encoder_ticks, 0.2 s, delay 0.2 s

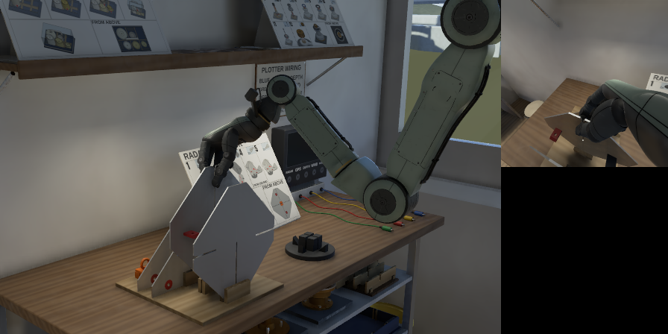R joints -4 15 118 23 -97 27, 596 169 278, -10 53 -84, 99 0 -12, 0, tips 19 40 150, 28 56 144, 6 56 142, -13 45 71. Torso joints 787. Base. Camera -307 1288 651, 56 -79 -23, -81 -58 2
2002,2220,3395,2312,949,2356,0,19,40,150,28,56,144,6,56,142,-13,45,71,787,0,0,2048

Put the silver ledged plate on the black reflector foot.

2004,2239,3407,2316,918,2367,0,22,77,134,26,41,135,7,43,134,-13,45,71,787,0,0,2048
